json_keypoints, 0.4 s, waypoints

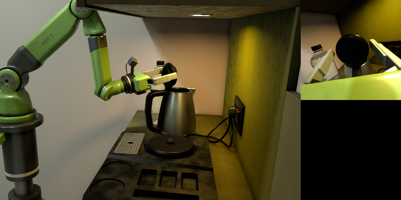R 514 85 239, 91 38 19, 38 -92 0, 104. Camera 401 -932 411, 6 96 -26, 100 -5 2
{"arm": {"points": [405.4, 39.5, 215.8, 490.4, 141.9, 238.8, 538.0, 27.4, 238.9]}}

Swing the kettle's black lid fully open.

{"arm": {"points": [374.6, 20.6, 232.1, 459.1, 125.5, 242.5, 509.0, 12.0, 242.4]}}
